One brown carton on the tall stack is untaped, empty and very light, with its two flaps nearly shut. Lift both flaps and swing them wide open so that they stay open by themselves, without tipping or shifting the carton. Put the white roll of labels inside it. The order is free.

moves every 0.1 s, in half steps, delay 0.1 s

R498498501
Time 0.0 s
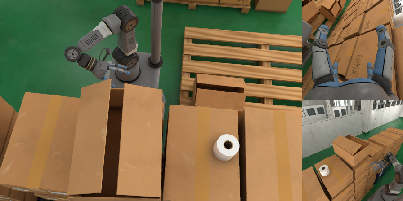C566 R464791405583550474478486403126t500427623i572500623m500572623r428500623e470760463

Rt500497499i503500499m500503499r497500499
Rt500488494i513500494m500513494r487500494
Rt500477485i524500485m500524485r476500485
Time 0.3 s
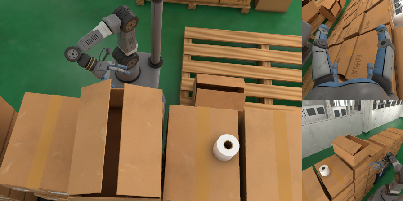C566 R464791405583550474478486403126t500426623i574500623m500574623r426500623e470760463

Rt500473479i527500479m500527479r473500479
Rt500480482i520500481m500520481r480500481
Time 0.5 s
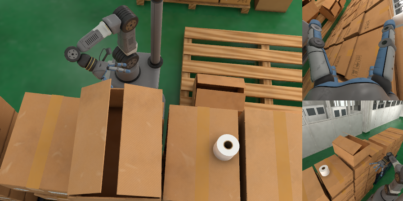C566 R464791405583550474478486403126t500410613i589500614m500589614r411500614e470760463

hold
hold
